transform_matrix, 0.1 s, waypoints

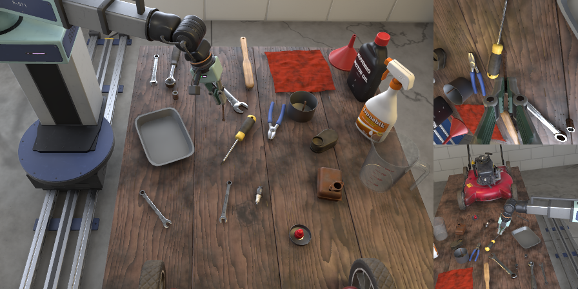R 303 699 858, 11 37 -92, -26 -89 -39, 4. Base. Camera 1066 658 1666, -59 3 -80, 2 100 2
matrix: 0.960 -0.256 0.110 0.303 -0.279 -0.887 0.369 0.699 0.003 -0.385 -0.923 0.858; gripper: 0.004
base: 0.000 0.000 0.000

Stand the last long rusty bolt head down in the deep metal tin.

matrix: 0.840 -0.540 -0.055 0.284 -0.463 -0.765 0.448 0.780 -0.284 -0.351 -0.892 0.868; gripper: 0.000
base: -0.001 0.000 0.000
